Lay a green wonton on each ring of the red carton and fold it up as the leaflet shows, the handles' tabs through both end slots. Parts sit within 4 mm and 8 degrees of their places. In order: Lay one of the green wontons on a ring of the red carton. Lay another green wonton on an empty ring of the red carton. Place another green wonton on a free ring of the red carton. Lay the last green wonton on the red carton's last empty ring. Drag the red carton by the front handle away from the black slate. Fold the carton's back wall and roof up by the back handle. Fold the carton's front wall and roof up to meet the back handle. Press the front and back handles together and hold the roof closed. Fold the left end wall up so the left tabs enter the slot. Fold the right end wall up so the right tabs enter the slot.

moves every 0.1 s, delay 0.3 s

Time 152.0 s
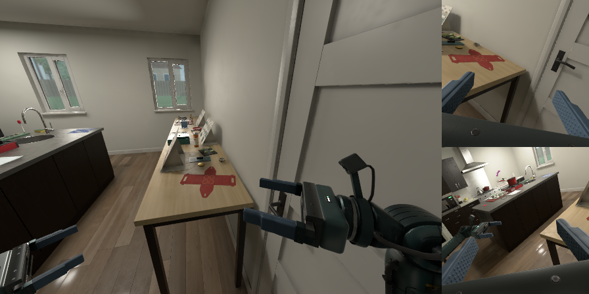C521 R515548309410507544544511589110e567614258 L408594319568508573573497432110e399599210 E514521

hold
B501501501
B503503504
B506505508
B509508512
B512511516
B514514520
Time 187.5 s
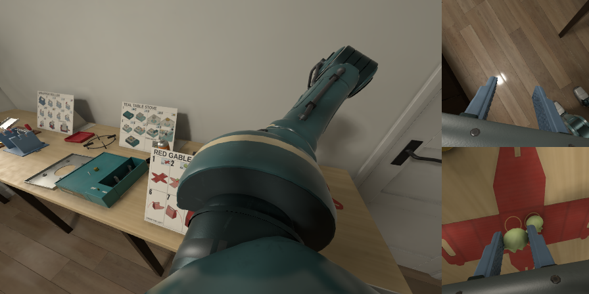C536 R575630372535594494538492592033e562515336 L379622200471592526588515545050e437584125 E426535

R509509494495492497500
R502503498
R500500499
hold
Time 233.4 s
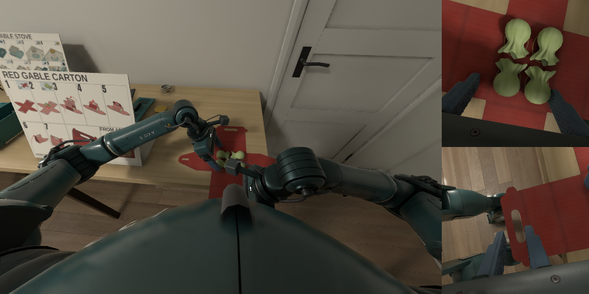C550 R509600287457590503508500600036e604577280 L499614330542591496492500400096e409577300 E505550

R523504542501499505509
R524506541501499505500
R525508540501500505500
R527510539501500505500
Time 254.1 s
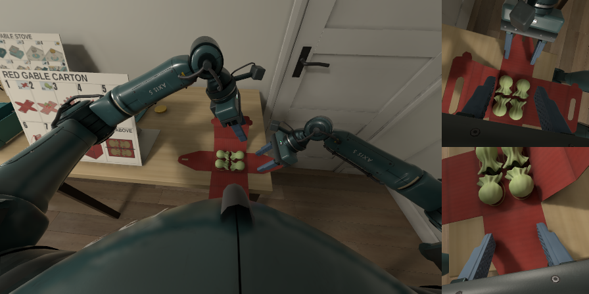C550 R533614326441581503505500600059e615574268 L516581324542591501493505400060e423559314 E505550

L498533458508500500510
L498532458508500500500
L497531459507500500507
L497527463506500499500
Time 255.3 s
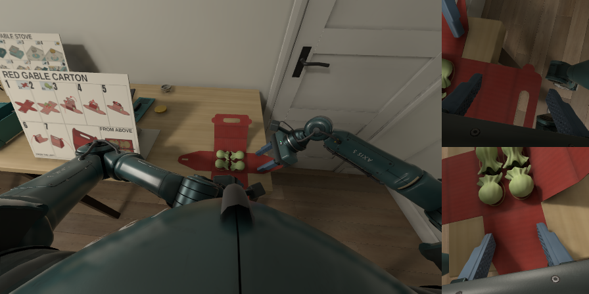C550 R533614326442581503505500600059e615574268 L514609286544587523493529405090e423578305 E505550

L501521505
L501513508500500500500
L501506509
L501501508
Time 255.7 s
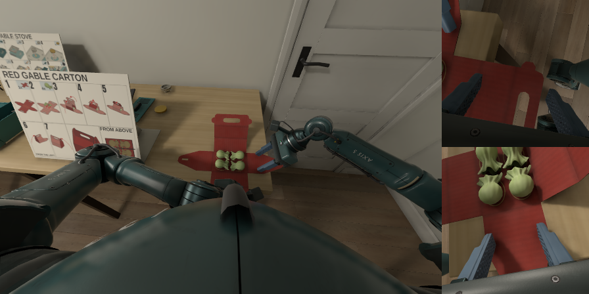C550 R533614326442581503505500600059e615574268 L514616287544587524492530405090e422581303 E505550

L500495505498500500500
L500490502496500500500
L500483503494500500500
L501476504492500500492
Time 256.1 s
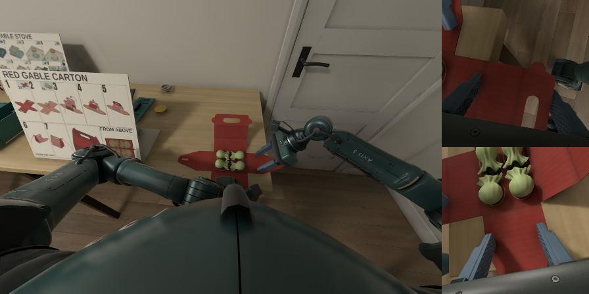C550 R533614326442581503505500600059e615574268 L514617289544587522492528404090e420580303 E505550

L501470507492500500500
L501467510492500500484
L501467513493500501500
L501469516495500500479
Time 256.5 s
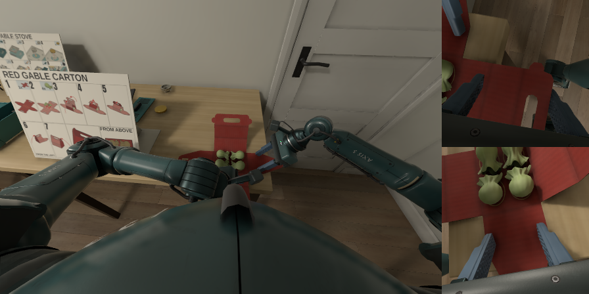C550 R533614326442581503505500600059e615574268 L515607291544589512492518402082e421574307 E505550

L498472518495500499500
L494476521494500497474
L491481523494500496500
L490486525494500495475
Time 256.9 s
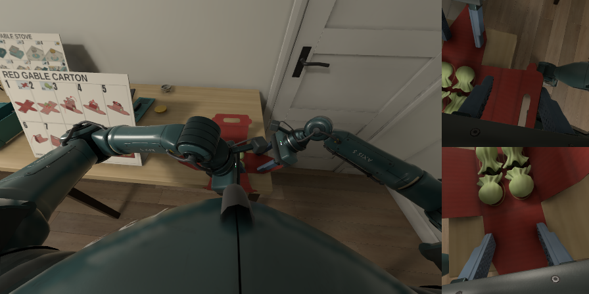C550 R533614326441581503505500600059e615574268 L514593297543590504492508401053e420566310 E505550

L490491528496500495500
L490496529498500495484
L492499523500500495500
L494501516500500496500
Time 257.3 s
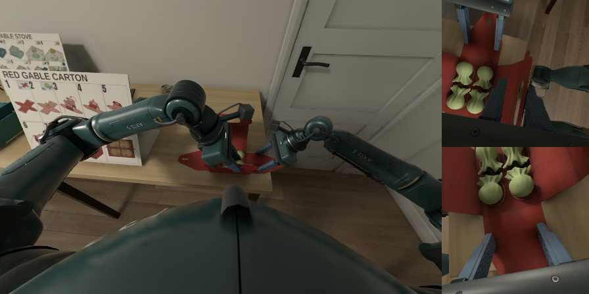C550 R533614326442581503505500600059e615574268 L510587308549587496492500400019e412564308 E505550

L497501508
L499501503
hold
hold
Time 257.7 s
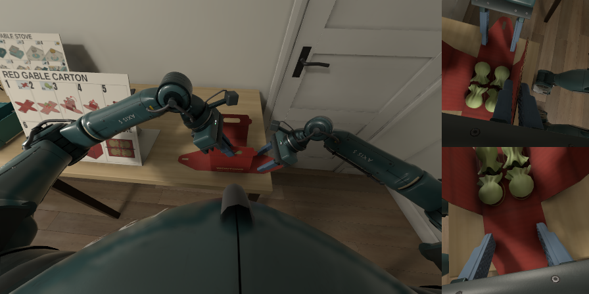C550 R533614326442581503505500600059e615574268 L508586315554584496492500400010e408565305 E505550

L501500501500500500497
hold
hold
L500501500500500500497
hold
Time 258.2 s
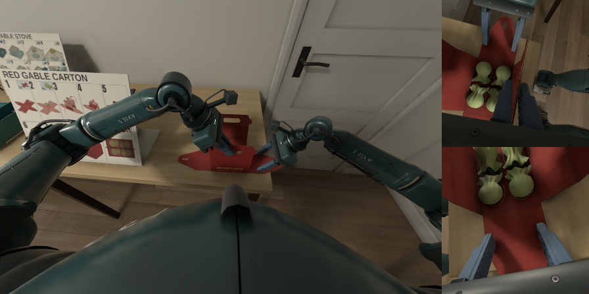C550 R533614326442581503505500600059e615574268 L508586315554584496492500400003e408565306 E505550

hold
L500501501499500500500
L500501504493500501500
L500502507486500501500
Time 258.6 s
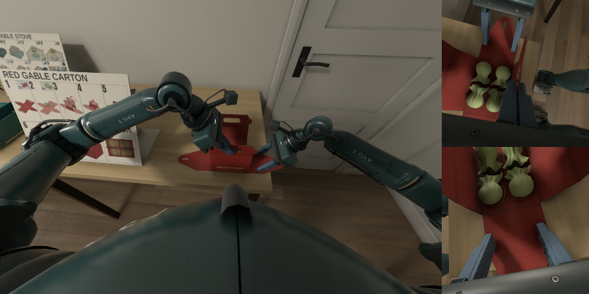C550 R533614326442581503505500600059e615574268 L508586315554584496492500400001e408565306 E505550

L500502508483500501500
L500502507483500501500
L500502507482501501500
L499503509482501501500
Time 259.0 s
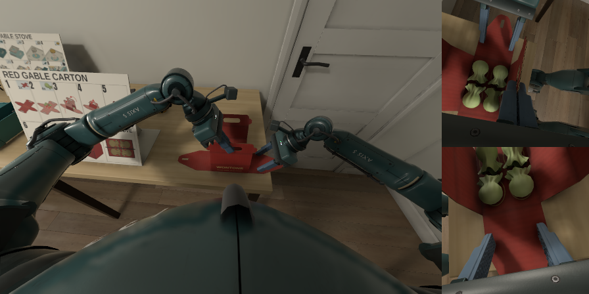C550 R533614326441581503505500600059e615574268 L508587317553583481492483402001e410565307 E505550

L500506513483500501500
L500509518485500501500
L500514519495500501500
L500516517507500500500
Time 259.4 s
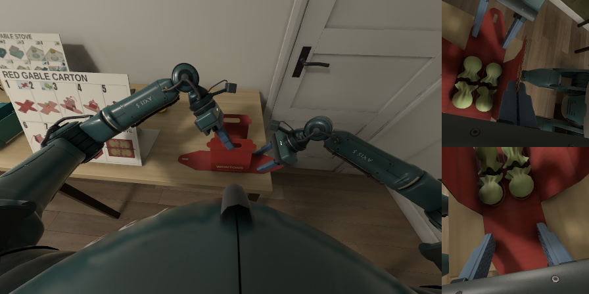C550 R533614326441581503505500600059e615574268 L508588321551576460492457410001e416566309 E505550

L500514511514500499500
L500510506517500499500
L499508503518500499500
L499507502516500499500
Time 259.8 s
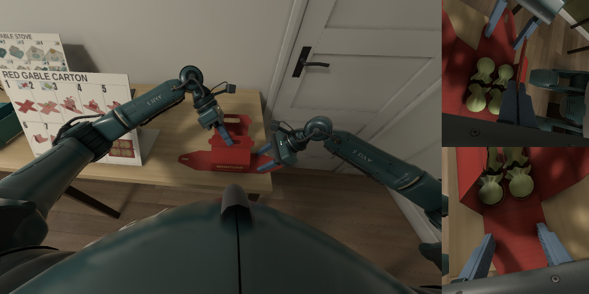C550 R533614326441581503505500600059e615574268 L508593328552577463492461408001e418567309 E505550

L499504501510500499500
hold
hold
hold
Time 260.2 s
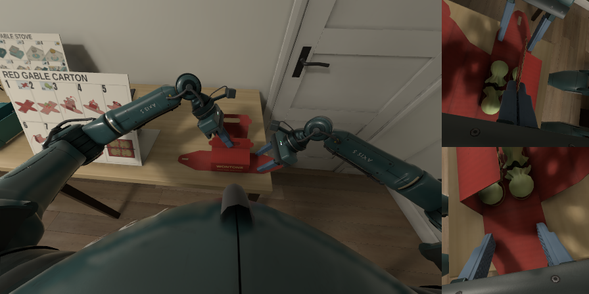C550 R533614326441581503505500600059e615574268 L509595329553582480492482402001e414567307 E505550

R506491507499500499506 L499500500505500500500
R510476516499500498510 L499499499511500499500
R508466528497500499500 L499498497513500499500
R505466536495500500504 L500498496513500499500
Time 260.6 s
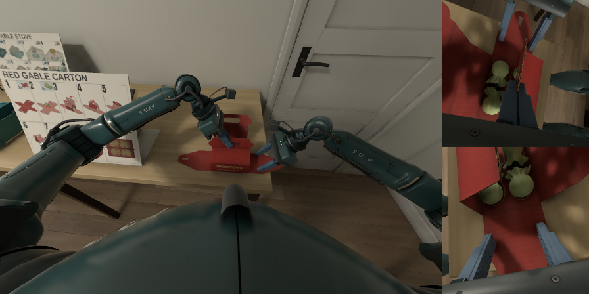C550 R534612327442581502505501600064e615573268 L508595328553583483492485401001e413567307 E505550

R504468541494500500500 L500498497512500499500
R500471540493500500500 L500498497511500499500
R487476533494500500500 L500499499507501500500
R473483523496500500500 L500500500
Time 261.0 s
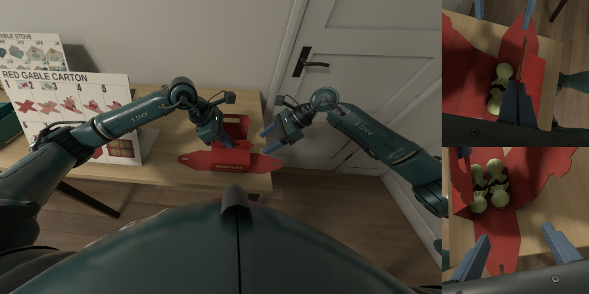C550 R537598341443582497505508600073e609568281 L508594327555584499492504400001e409567305 E505550

R460490510 L500501500500500500500
R455493498500500500503
R468491482500500500500
R485487469498501501500 L500500500
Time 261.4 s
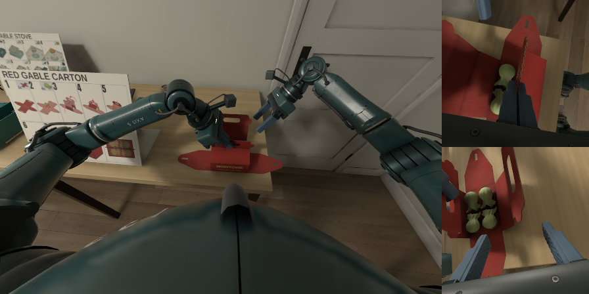C550 R526590351443581491505515599073e596563294 L508593326555583504491511401001e408567304 E505550

R495487463
R497490463499500500496 L500500499
R498496466502499500500 L500497494496500500500
R499502470506499500500 L500493489491500501500
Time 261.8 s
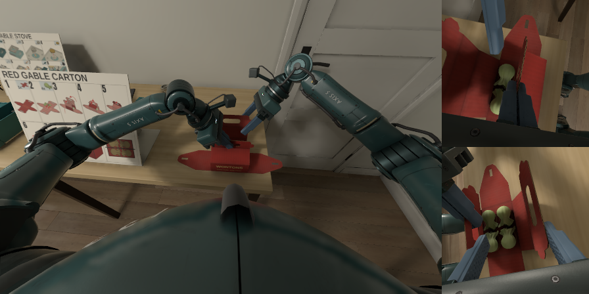C550 R517585340442581490506516599076e598564293 L508593326555583504492510401001e408567305 E505550

R499506480509500500500 L499490487490500501500
R499508489510500500500 L499491488491500501500
L499495493494500500500
R500502499502500499496 L500499498
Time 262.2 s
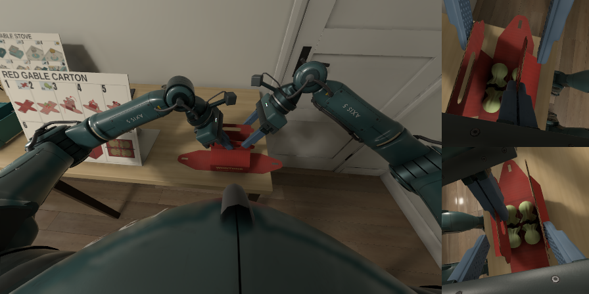C550 R516585328442582497505507600076e605566286 L508590322554584496492500400001e409566305 E505550

hold
R500500500500500500496
L500500500
hold
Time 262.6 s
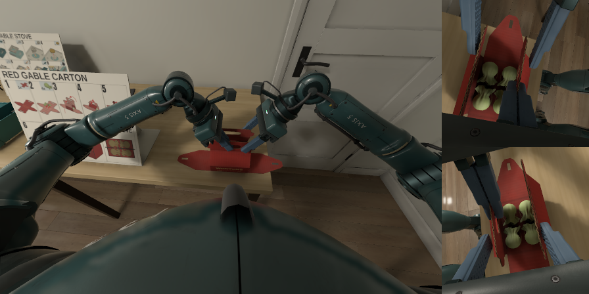C550 R516586326443582502505502600068e606566285 L508589321554584491492495400001e409565306 E505550

hold
L500500500500500500532
hold
hold
hold
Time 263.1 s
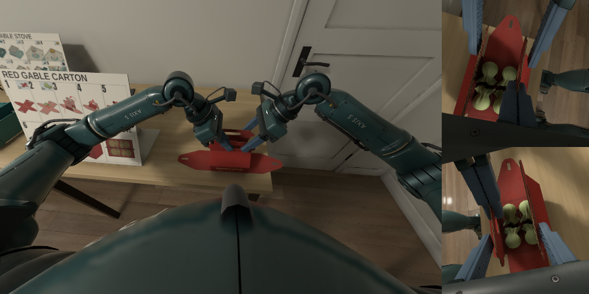C550 R516586326443582502505502600064e606566285 L508589321554584491492495400003e409565306 E505550

hold
hold
L497492500
L491476501
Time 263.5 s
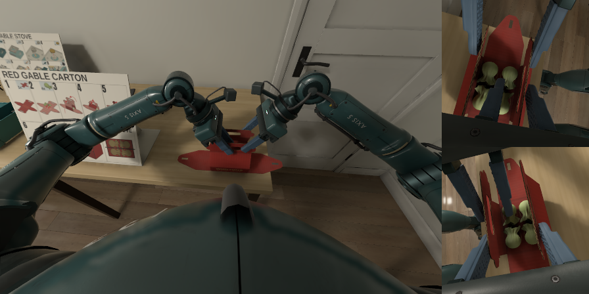C550 R516586326443582502505502600064e606566285 L508589321554584491492495400033e409565306 E505550

L480470504501500502513
L465478507502500504500
L457489510503501505524
L455500511504501506500
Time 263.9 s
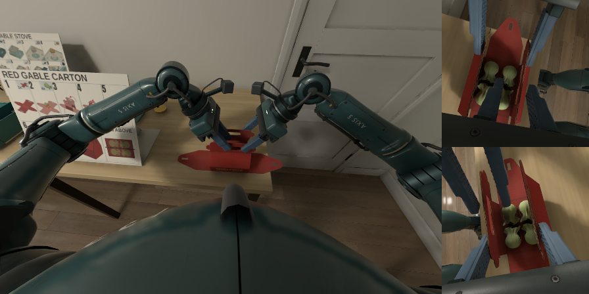C550 R516586326443582502505502600064e606566285 L503581321553584492492495400036e406561306 E505550

R500501500500500500496 L463513510503500507521
R501502501 L476525508502500506500
R501504501501500500500 L486535508501500505521
R500504501501500500496 L492541507500500505500
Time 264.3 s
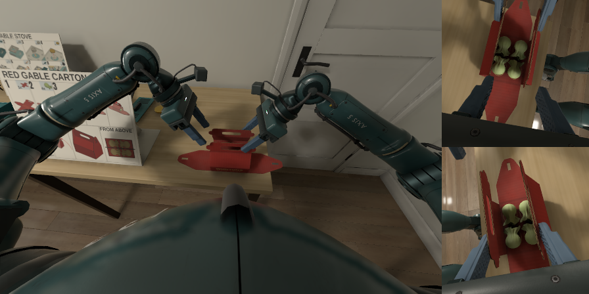C550 R516586326443582502505502600064e606566285 L485581326546589496491500400069e395557300 E505550

R500504501 L495540506500500504518
R500504501501500500496 L495537505501500503500
L496526503501500503500
R500501500500500500496 L498512501
